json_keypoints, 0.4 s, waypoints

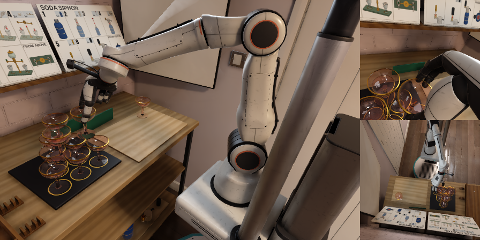R 619 235 263, 18 29 -94, 85 -53 0, 78, tips 21 15 177, 34 115 178, 9 112 178, -14 60 79, -31 60 72. Base. Camera -103 612 699, 51 -70 -50, -77 -63 11
{"arm": {"points": [597.0, 200.1, 375.1, 577.5, 261.0, 262.4, 660.8, 209.6, 262.7], "thumb": [20.9, 14.6, 176.5], "index": [33.7, 115.2, 178.1], "middle": [9.1, 112.4, 178.0], "ring": [-14.2, 60.3, 79.4], "little": [-31.4, 59.7, 72.0]}, "base": [0.0, 0.0, 0.000]}

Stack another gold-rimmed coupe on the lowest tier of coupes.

{"arm": {"points": [595.1, 209.1, 361.6, 580.0, 266.8, 249.5, 651.8, 224.6, 249.0], "thumb": [21.8, 28.2, 175.6], "index": [33.0, 108.6, 177.7], "middle": [9.0, 105.6, 176.9], "ring": [-14.3, 60.6, 79.0], "little": [-30.9, 59.7, 72.0]}}
